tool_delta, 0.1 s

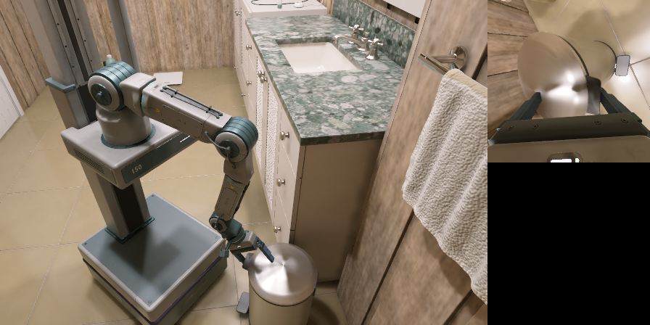R 37 1011 700, 56 81 -20, -76 59 27, 110. Camera 1386, -1 62 78, 100 1 0

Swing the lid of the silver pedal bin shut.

R500502502500500500500
